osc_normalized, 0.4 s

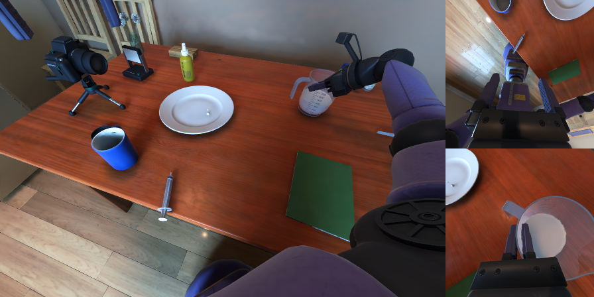R 428 -506 867, 73 17 -66, 22 -97 0, 8. L 379 7 1115, 0 0 -100, 0 -100 0, 68. Camera 134 -38 1165, 55 -27 -79, -45 -89 0

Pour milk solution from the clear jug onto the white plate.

[-0.009, -0.023, 0.094, 0.063, -0.027, 0.001, 1.00, -0.002, 0.002, 0.001, 0.000, 0.000, 0.000, -1.00]
